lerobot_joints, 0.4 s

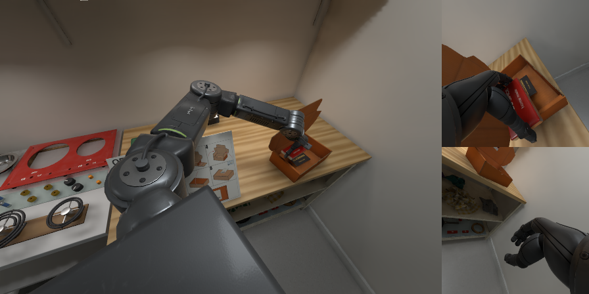R joints -16 48 -9 126 33 -45 11, 415 -235 917, 19 8 -98, 90 40 20, 26, tips 13 20 104, 17 59 105, 4 58 105, -10 59 102, -23 61 92. L joints 84 50 -99 95 56 -52 57, 598 220 1004, -3 -4 -100, -100 5 3, 81, tips 12 17 100, 18 -94 102, 3 -93 103, -10 -92 101, -23 -86 87. Torso joints 823. Base. Head 55 48. Camera 99 65 1491, 38 55 -74, 82 -57 0
{"right_j1.pos": -16.3, "right_j2.pos": 48.2, "right_j3.pos": -9.2, "right_j4.pos": 125.9, "right_j5.pos": 33.0, "right_j6.pos": -45.1, "right_j7.pos": 11.0, "right_grip.pos": 32, "right_thumb_x.pos": 12.7, "right_thumb_y.pos": 20.1, "right_thumb_z.pos": 104.4, "right_index_x.pos": 17.3, "right_index_y.pos": 58.7, "right_index_z.pos": 104.9, "right_middle_x.pos": 3.7, "right_middle_y.pos": 58.1, "right_middle_z.pos": 105.5, "right_ring_x.pos": -10.3, "right_ring_y.pos": 59.0, "right_ring_z.pos": 102.0, "right_little_x.pos": -23.1, "right_little_y.pos": 61.0, "right_little_z.pos": 91.9, "left_j1.pos": 83.7, "left_j2.pos": 49.9, "left_j3.pos": -99.0, "left_j4.pos": 94.9, "left_j5.pos": 56.2, "left_j6.pos": -51.9, "left_j7.pos": 56.9, "left_grip.pos": 100, "left_thumb_x.pos": 12.5, "left_thumb_y.pos": 17.4, "left_thumb_z.pos": 100.3, "left_index_x.pos": 17.9, "left_index_y.pos": -93.7, "left_index_z.pos": 102.0, "left_middle_x.pos": 3.3, "left_middle_y.pos": -92.9, "left_middle_z.pos": 103.0, "left_ring_x.pos": -10.3, "left_ring_y.pos": -92.4, "left_ring_z.pos": 101.3, "left_little_x.pos": -23.5, "left_little_y.pos": -85.9, "left_little_z.pos": 86.9, "t1.pos": 822.6, "forward.pos": 0.0, "left.pos": 0.0, "turn_left.pos": 0.0, "pan.pos": 54.9, "tilt.pos": 47.9}

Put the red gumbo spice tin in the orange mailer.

{"right_j1.pos": -16.6, "right_j2.pos": 48.2, "right_j3.pos": -9.0, "right_j4.pos": 126.2, "right_j5.pos": 32.9, "right_j6.pos": -45.0, "right_j7.pos": 11.1, "right_grip.pos": 32, "right_thumb_x.pos": 13.1, "right_thumb_y.pos": 19.6, "right_thumb_z.pos": 104.3, "right_index_x.pos": 17.7, "right_index_y.pos": 58.6, "right_index_z.pos": 105.0, "right_middle_x.pos": 3.7, "right_middle_y.pos": 58.3, "right_middle_z.pos": 105.8, "right_ring_x.pos": -10.3, "right_ring_y.pos": 59.0, "right_ring_z.pos": 102.0, "right_little_x.pos": -23.0, "right_little_y.pos": 61.4, "right_little_z.pos": 91.7, "left_j1.pos": 78.3, "left_j2.pos": 29.7, "left_j3.pos": -97.5, "left_j4.pos": 58.4, "left_j5.pos": 62.6, "left_j6.pos": -41.1, "left_j7.pos": 42.2, "left_grip.pos": 100, "left_thumb_x.pos": 11.6, "left_thumb_y.pos": -9.0, "left_thumb_z.pos": 106.5, "left_index_x.pos": 17.2, "left_index_y.pos": -75.4, "left_index_z.pos": 107.1, "left_middle_x.pos": 3.5, "left_middle_y.pos": -88.9, "left_middle_z.pos": 103.6, "left_ring_x.pos": -10.2, "left_ring_y.pos": -86.5, "left_ring_z.pos": 103.1, "left_little_x.pos": -23.5, "left_little_y.pos": -86.0, "left_little_z.pos": 87.2, "t1.pos": 822.7, "forward.pos": -0.1, "left.pos": 0.1, "turn_left.pos": 0.0, "pan.pos": 54.8, "tilt.pos": 48.0}
